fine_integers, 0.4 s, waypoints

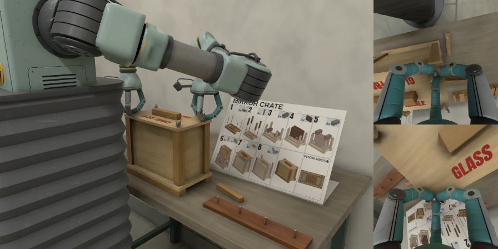R 486 -133 1024, 0 0 -100, 92 39 0, 8, tips 0 -13 131, 10 5 131, -10 7 132. L 364 115 1026, -1 0 -100, -32 95 0, 9, tips 0 12 131, 13 -5 132, -9 -6 132. Base. Camera -227 -738 1261, 70 67 -26, 69 -72 -1
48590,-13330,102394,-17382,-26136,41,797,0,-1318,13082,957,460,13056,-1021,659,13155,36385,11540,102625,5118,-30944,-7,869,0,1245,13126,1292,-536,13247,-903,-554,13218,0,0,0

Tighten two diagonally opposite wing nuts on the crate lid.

48615,-13425,102587,-15512,-27328,67,1577,0,-1829,13074,1333,703,13022,-1453,861,13157,36305,11376,102699,7257,-30559,-73,1660,0,1747,13103,1689,-795,13227,-1319,-764,13195,-2,0,-1
